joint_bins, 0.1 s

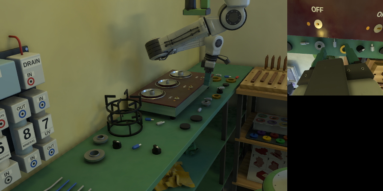R joints -23 69 112 141 -54 -99 -135, 492 -159 113, 14 3 -99, 25 -97 0, 62. Torso joints 488. Base. Camera -39 1337 658, 50 -79 -37, -85 -52 -6

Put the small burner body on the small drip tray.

128 128 128 128 128 128 128 169 128 125 134 128
